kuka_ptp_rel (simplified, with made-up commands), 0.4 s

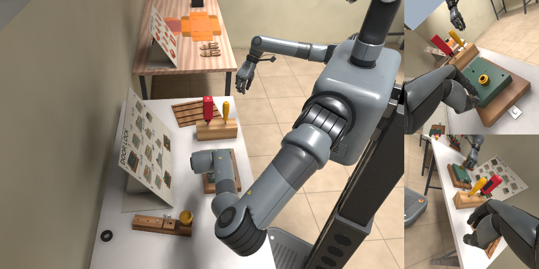R joints 15 57 -15 89 94 -78 -72, 517 -355 144, 1 1 -100, 17 99 1, 24, tips 17 26 124, 25 67 125, 6 67 125, -13 40 67. L joints 12 67 -54 123 56 -32 -13, 411 147 82, 2 -6 -100, -44 89 -6, 1, tips 16 -30 124, 24 -50 125, 6 -43 73, -13 -41 64. Torso joints 847. Base. Camera 22 803 1005, 40 -61 -69, -84 -54 -1

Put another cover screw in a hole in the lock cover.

R: GRIP(24.6)
L: GRIP(10.5)
L: SET_thumb({thumb_x 0.4, thumb_y 6.6, thumb_z 0.1})
L: SET_index({index_x 0.6, index_y -11.0, index_z 1.8})
L: SET_middle({middle_x 0.0, middle_y 0.0, middle_z 1.1})
L: SET_ring({ring_x 0.0, ring_y 0.0, ring_z 1.1})
